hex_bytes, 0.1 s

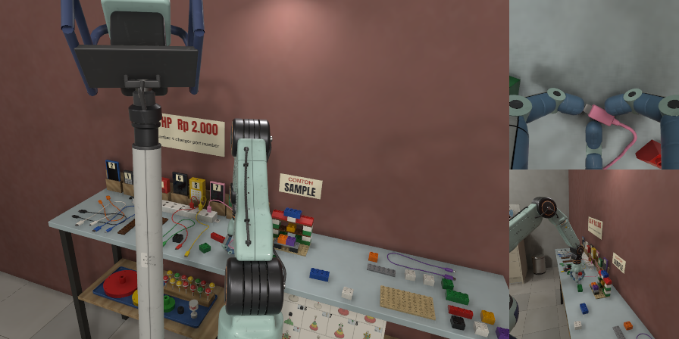R -27 827 1135, 0 100 1, -82 0 57, 24, tips 0 -20 133, 18 10 132, -18 10 133. Base. Camera 829, 1 39 92, 100 -4 0

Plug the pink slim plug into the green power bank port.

8018147CE7D88037E4D41800800800800800800800800800800800800
